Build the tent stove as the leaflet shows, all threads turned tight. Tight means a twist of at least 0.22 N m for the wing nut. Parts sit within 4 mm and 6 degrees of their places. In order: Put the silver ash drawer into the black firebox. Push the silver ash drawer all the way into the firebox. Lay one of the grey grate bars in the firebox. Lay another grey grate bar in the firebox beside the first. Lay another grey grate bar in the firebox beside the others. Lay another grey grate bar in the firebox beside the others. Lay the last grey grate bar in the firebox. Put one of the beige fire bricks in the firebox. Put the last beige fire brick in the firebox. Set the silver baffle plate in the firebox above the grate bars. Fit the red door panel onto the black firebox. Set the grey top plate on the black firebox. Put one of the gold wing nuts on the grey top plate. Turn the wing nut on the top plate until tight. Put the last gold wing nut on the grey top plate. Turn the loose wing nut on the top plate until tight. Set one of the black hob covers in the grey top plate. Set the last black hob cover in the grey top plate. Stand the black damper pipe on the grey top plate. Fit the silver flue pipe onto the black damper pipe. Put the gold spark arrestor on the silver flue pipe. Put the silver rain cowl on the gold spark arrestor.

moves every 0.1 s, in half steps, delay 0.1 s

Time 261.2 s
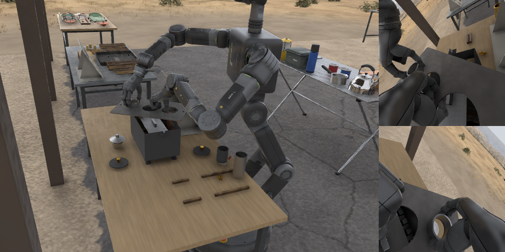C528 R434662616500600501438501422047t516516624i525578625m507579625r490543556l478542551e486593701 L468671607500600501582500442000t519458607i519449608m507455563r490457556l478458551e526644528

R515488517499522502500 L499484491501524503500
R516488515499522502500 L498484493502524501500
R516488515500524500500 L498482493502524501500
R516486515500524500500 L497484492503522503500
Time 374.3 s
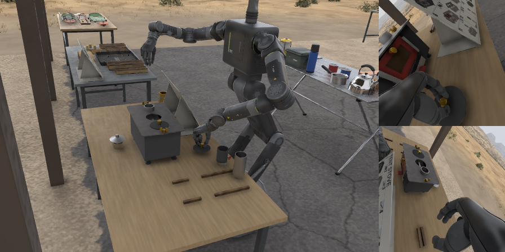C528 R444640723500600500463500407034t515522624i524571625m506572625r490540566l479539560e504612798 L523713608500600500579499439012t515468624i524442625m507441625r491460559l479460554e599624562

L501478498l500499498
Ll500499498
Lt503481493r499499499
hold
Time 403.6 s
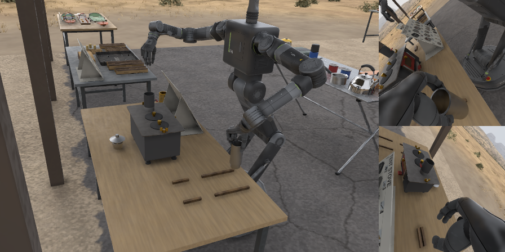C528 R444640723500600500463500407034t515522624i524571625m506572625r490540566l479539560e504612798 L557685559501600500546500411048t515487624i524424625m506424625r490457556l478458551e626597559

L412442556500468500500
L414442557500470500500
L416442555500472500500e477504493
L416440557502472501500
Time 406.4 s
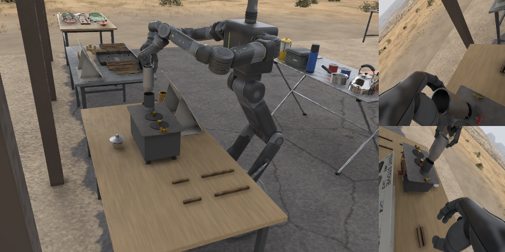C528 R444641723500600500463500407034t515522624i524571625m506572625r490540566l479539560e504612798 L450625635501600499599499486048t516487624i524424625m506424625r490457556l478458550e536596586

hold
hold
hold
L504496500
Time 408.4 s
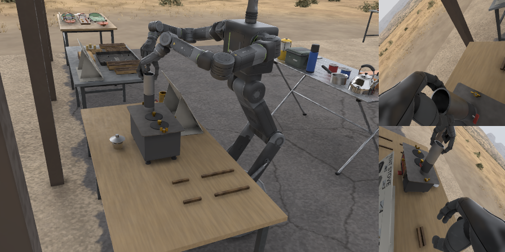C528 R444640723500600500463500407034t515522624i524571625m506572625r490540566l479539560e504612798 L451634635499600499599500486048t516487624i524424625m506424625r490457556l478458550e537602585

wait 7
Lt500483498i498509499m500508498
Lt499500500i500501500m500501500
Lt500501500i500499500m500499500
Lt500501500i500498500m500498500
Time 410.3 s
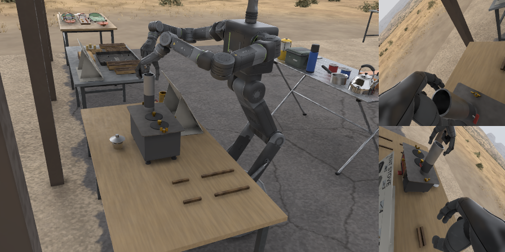C528 R444640723500600500463500407034t515522624i524571625m506572625r490540566l479539560e504612798 L451634635499600499599500486071t515496625i524411626m506411626r490459563l478460556e537602585

L503462499r500500502
L503450499r500500502
L503446499l501500502
L503450499r500501501e495466502
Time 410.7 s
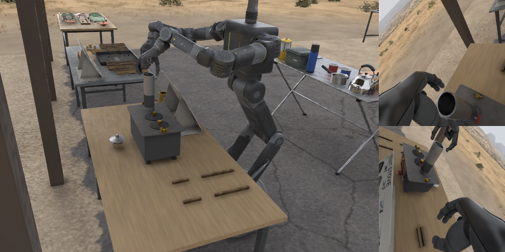C528 R444640723500600500463500407034t515522624i524571625m506572625r490540566l479539560e504612798 L451627635499600499599501486071t515496625i524411626m506410626r490459565l478460558e537599585

L503466499r500501501e497474501
Le500488500
hold
hold
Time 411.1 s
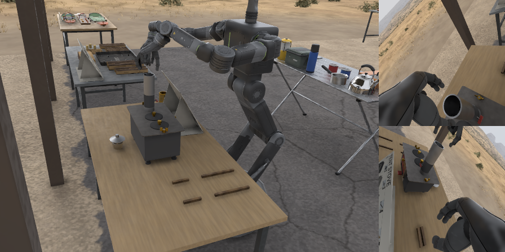C528 R444640723500600500463500407034t515522624i524571625m506572625r490540566l479539560e504612798 L451621635499600499599500486071t515496625i524411626m506410626r490460566l479460559e536594585

R510528513500494500500t500496500i500504500m500503500 L526482472500496500500
R517560528500488500500t500491500i500509500m500509500 L551466447500492500500
R522584547500484500500t500486500i500514500m500514500 L569454422500488500500
R521584555500486500500t500484500i500515500m500516500 L574452419500488500500
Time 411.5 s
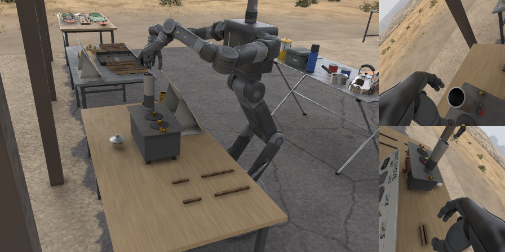C528 R445648727500600500468500405047t515516624i524578625m506578625r490540566l479539560e506612800 L456618629499600499599501489071t515496625i524411626m506410626r490460566l479460559e540594581

R516582564500492500500 L573452417500488500500
R512578569500496500500 L572452419501488498500
R510576575 L572454419501486498500
R510574579 L573452417501486498500e575478452
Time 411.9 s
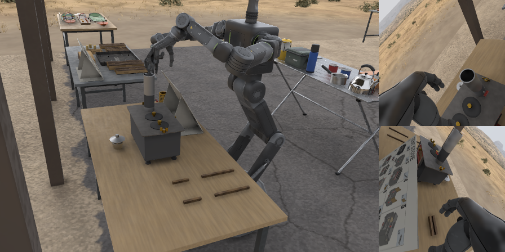C528 R448664739500600500473500404073t515503624i524591625m506591625r490540566l479539560e514609807 L471609613499600499600501498071t515496625i524411626m506410626r490460566l479460559e552591570

R515570577 L572452419500488500500
R520570574 L573452417501488498500
R532572566502494501500 L572452419501488498500
R543576555502488501500 L573454417503488499500
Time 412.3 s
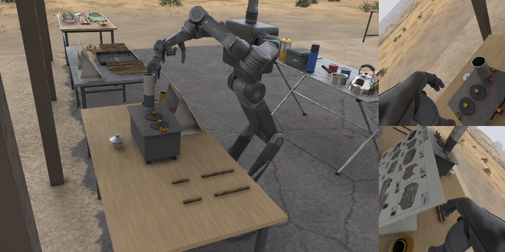C528 R450679755500600500473500404073t515503624i524591625m506591625r490540566l479539560e519606810 L484600597500600499600500507071t515496625i524411626m506410626r490460566l479460559e566588562

R552570533500480500500 L572454419502488501500
R553560518500478500500 L573452417500488500500
R536536506500484500500 L573452417500488500500
L571454416501488498500
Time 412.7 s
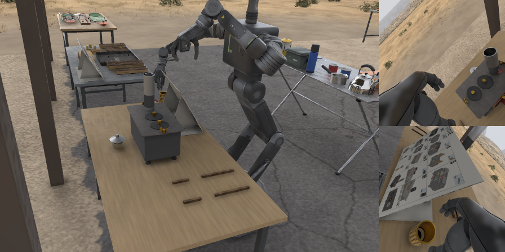C528 R460692761500600500485500401073t515503624i524591625m506591625r490540566l479539560e521606812 L498591582499600500599501515071t515496625i524411626m506410626r490460566l479460559e581586557

R503500497 L566458423501488498500e557484492
L556462434501488498500e552484494
L536476458e531490497
R500498500
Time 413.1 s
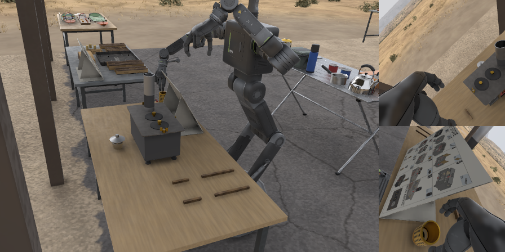C528 R461693761500600500486500401073t515503624i524591625m506591625r490540566l479539560e522607812 L511583568500600501597500522071t515496625i524411626m506410626r490460566l479460559e592583555

hold
hold
hold
hold
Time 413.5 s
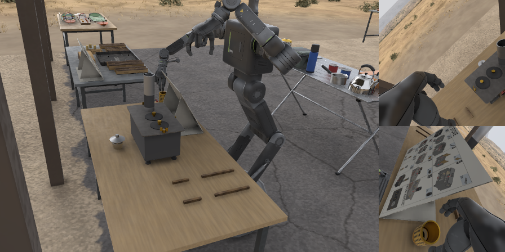C528 R461693761500600500486500401073t515503624i524591625m506591625r490540566l479539560e522607812 L511583567500600501597500523071t515496625i524411626m506410626r490460566l479460559e594583555

hold
L501500498
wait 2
R502512501
R502526501
R502538501
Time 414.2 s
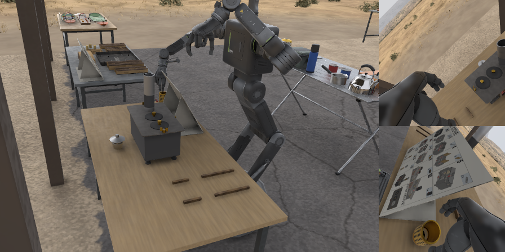C528 R461694761500600500486500401073t515503624i524591625m506591625r490540566l479539560e522607812 L511583567500600501597500523071t515496625i524411626m506410626r490460566l479460559e594583555

R502540501
R502540501
R500536500
R500530500e497522490
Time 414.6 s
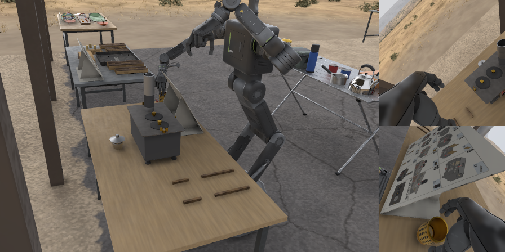C528 R461702761500600500486500401073t515503624i524591625m506591625r490540566l479539560e522614810 L511583567500600501597500523071t515496625i524411626m506410626r490460566l479460559e594583555

R501524498
R500514500
L500500500
hold
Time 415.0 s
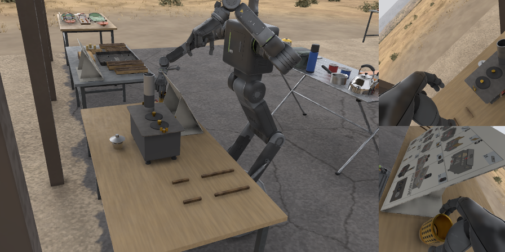C528 R461707761500600500486500401073t515503624i524591625m506591625r490540566l479539560e522618808 L511583567500600501597500523071t515496625i524411626m506410626r490460566l479460559e594583555

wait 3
R500498500
hold
hold
R498498499t500507500i500494500m500495500
hold
R500498500t500507500i500494500m500495500
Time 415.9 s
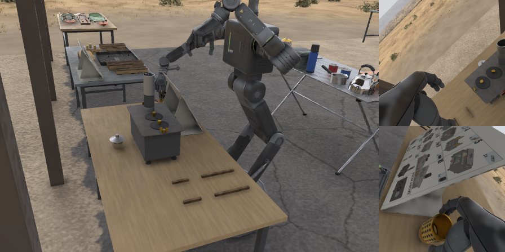C528 R461707762500600500486500401067t515506624i524587625m506589625r490540566l479539560e522618808 L511583567500600501597500523071t515496625i524411626m506410626r490460566l479460559e594583555

Rt500506500i500494500m500495500
Rt500505500i500495500m500495500
Rt500504500i500495500m500495500
Rt500504500i500495500m500495500
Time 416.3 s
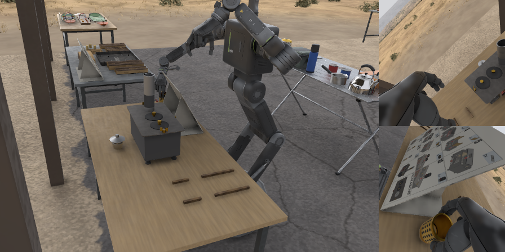C528 R461707762500600500486500401054t515513624i524581625m506582625r490540566l479539560e522618808 L511583567500600501597500523071t515496625i524411626m506410626r490460566l479460559e594583555

Rt500499500i499500500m500495500
Rm500495500
Rt501511499i499495499m500496499r500500499l500500499
Rt502523497i499489499m500492498r500500497l500500497
Rt502531493i499485498m500488496l501500497
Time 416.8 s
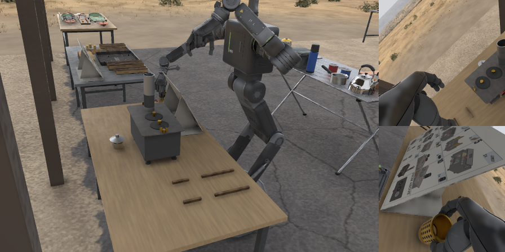C528 R461707762500600500486500401051t515512624i523579625m506578626r490540566l479539559e522618808 L511583567500600501597500523071t515496625i524411626m506410626r490460566l479460559e594583555

R500494500t502529494r500500497l501501497
R501490498t502530493i499484497m500486496r500500497
R501478498r500500497l501501498
R501466498r500500497l500500498
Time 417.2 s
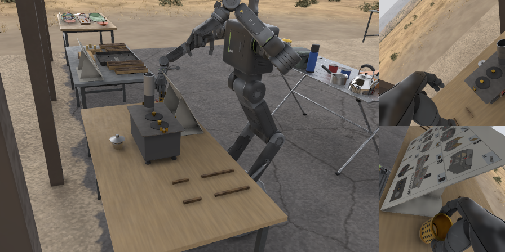C528 R461706762500600500486500401048t514515624i524579625m506578625r490540562l479540556e522618808 L511583567500600501597500523071t515496625i524411626m506410626r490460566l479460559e594583555

R500456500
R500454500t503530493r500501497l500500498
R500462500
hold
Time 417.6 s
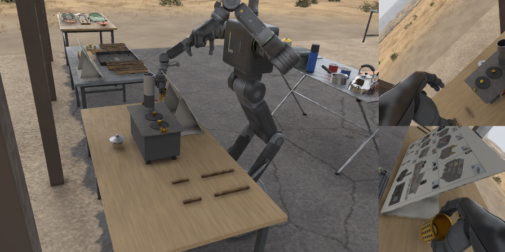C528 R461699762500600500486500401048t514515624i524578625m506578625r490540559l479540553e522612810 L511583567500600501597500523071t515496625i524411626m506410626r490460566l479460559e594583555

Rt504530493r500501499l500501499
R501498498
hold
R497492497r500501499l500501499
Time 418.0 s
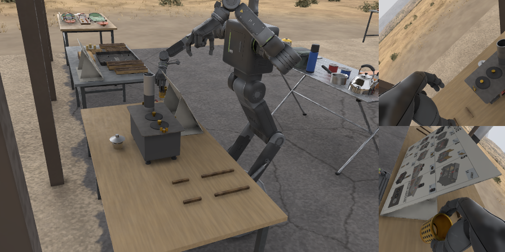C528 R461697762500600500486500401048t515515624i524578625m506578625r490541557l478541552e522610811 L511583567500600501597500523071t515496625i524411626m506410626r490460566l479460559e594583555

R476468489500506500500
R454440476500512500500
R441418460499516502500r499501499
R441412447499516502500
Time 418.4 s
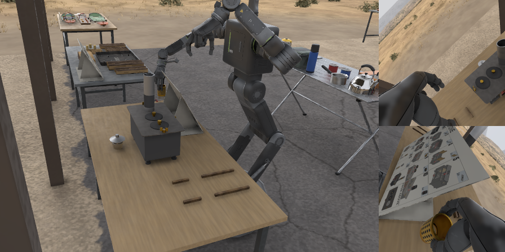C528 R457692760500600500483500401048t515515624i524578625m506578625r490542556l478542551e521609811 L511583567500600500597500523071t515496625i524411626m506410626r490460566l479460559e594583555

R448412439500514500500
R453410433498512499500
R460412426497510501500
R466412422497510501500
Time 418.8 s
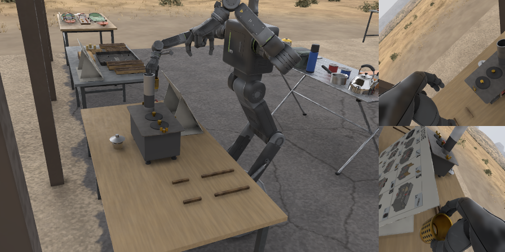C528 R446675749500600500474500404048t515515624i524578625m506578625r490543556l478542551e516610808 L511583567500600501597500523071t515496625i524411626m506410626r490460566l479460559e594583555

R472416418499508502500
R476418413500508500500
R481420411500506500500
R486422409498506499500
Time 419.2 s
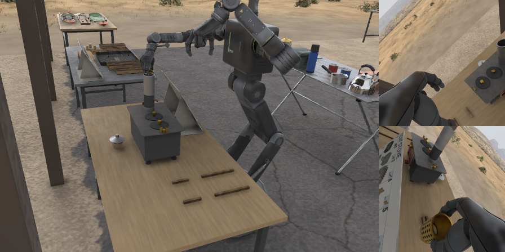C528 R440659733500600499468499405048t515515624i524578625m506578625r490543556l478542551e508615801 L511583567500600500597500523071t515496625i524411626m506410626r490460566l479460559e594583555

R489422406
R494424405499504502500
R496426404
R499428403499504502500e443490431
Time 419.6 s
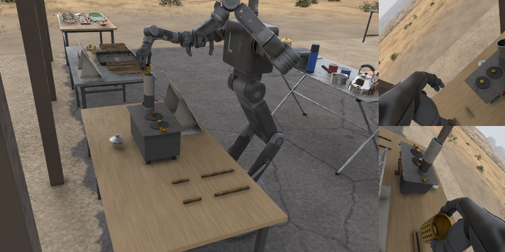C528 R437644715500600498465498406048t515515624i524578625m506578625r490543556l478542551e498617790 L511583567500600501597500523071t515496625i524411626m506410626r490460566l479460559e594583555

R502430402
R504432401498504499500
R508434398
R509436399500504500500
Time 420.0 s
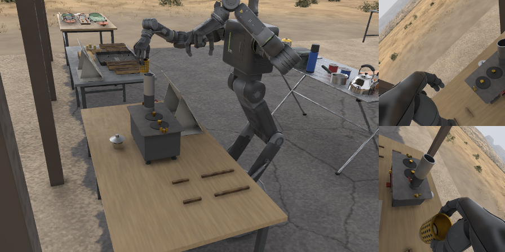C528 R437631696499600498463498407048t515515624i524578625m506578625r490543556l478542551e487615775 L511583567500600501597500523071t515496625i524411626m506410626r490460566l479460559e594583555

R511436399499504502500
R514440398499504502500
R516442397499504502500
R520444394497506501500
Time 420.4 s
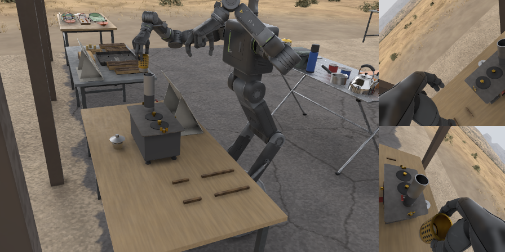C528 R439619675499600498461498408048t515515624i524578625m506578625r490543556l478542551e479611758 L511583567500600501597500523071t515496625i524411626m506410626r490460566l479460559e594583555

R523448395497508501500
R525452396498510499500
R532460396499514502500
R535468398497520501500
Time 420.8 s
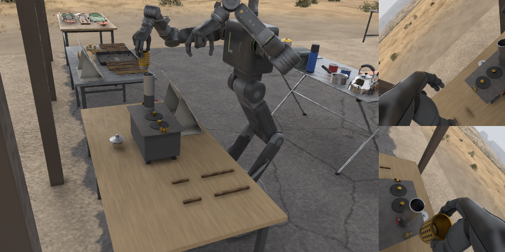C528 R444609654499600498456497410048t515515624i524578625m506578625r490543556l478542551e476604739 L511583567500600501597500523071t515496625i524411626m506410626r490460566l479460559e594583555

R540488415497528501500
R537502437496530500500e505490448
R523506468497522501500
R510500491t504530493i497484498
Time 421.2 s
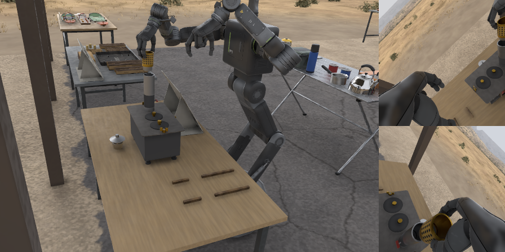C528 R451607637498600497442497419048t515515624i524578625m506578625r490543556l478542551e476600725 L511583566500600501597500523071t515496625i524411626m506410626r490460566l479460559e594583555

hold
hold
hold
hold
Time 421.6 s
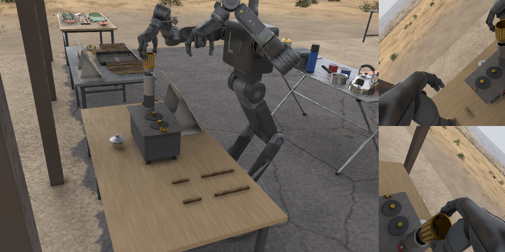C528 R452607635498600496438496421048t516515624i523579626m506578625r490543556l478542551e476599724 L511583567500600501597500523071t515496625i524411626m506410626r490460566l479460559e593583555

hold
R503498503
R502498505
hold
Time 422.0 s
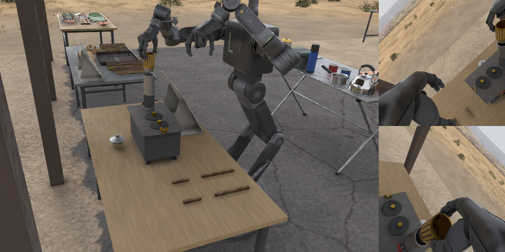C528 R452607635498600496439496421048t516515624i523579626m506578625r490543556l478542551e476599724 L511583567500600501597500523071t515496625i524411626m506410626r490460566l479460559e594583555

R502498505t501530493m500487497
hold
hold
R500508504
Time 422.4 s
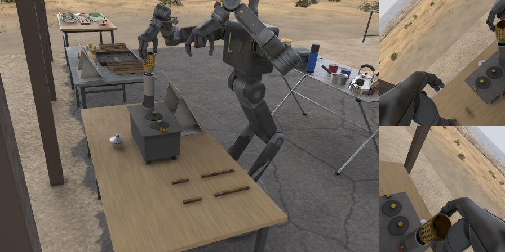C528 R452607635498600496439496421048t515515624i523579626m506578625r490543556l478542551e476600724 L511583567500600501597500523071t515496625i524411626m506410626r490460566l479460559e594583555

R502520505497500501500
R502526505
R502522505
R500522504
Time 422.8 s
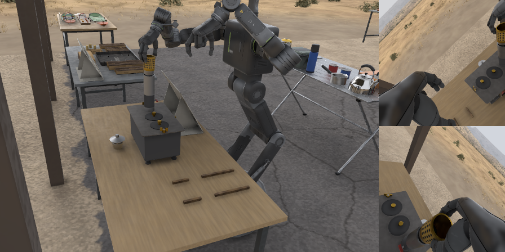C528 R452611636498600495439495421048t515515624i523579626m506578625r490543556l478542551e476602725 L511583567500600501597500523071t515496625i524411626m506410626r490460566l479460559e594583555

R501524503
R499524502
R499520504
R499512504
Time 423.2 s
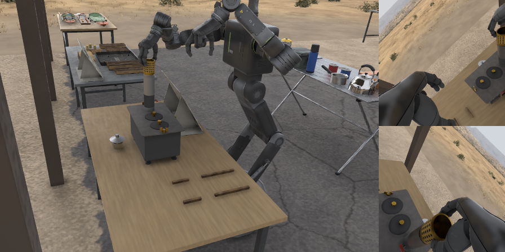C528 R452616636498600495439495421048t515515624i523579626m506578625r490543556l478542551e477605726 L511583567500600501597500523071t515496625i524411626m506410626r490460566l479460559e594583555

hold
hold
Rt501515498i499492499m500493499
Rt501500500i500499500m500499500
Rt500499500i500501500m500501500
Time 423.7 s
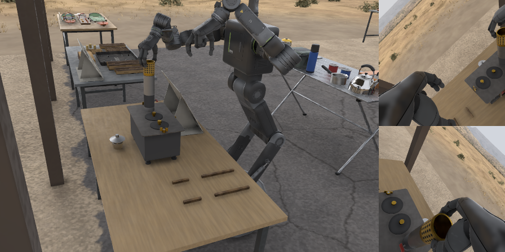C528 R452617636498600495439495421049t514515624i523579626m506578626r490543556l478542551e477606727 L511583567500600501597500523071t515496625i524411626m506410626r490460566l479460559e594583555

Rt500499500i500502500m500502500
Rt500499500i500502500m500502500
Rt500498500i500502500m500502500
Rt500492500i500507500m500507500r500500503l501498502
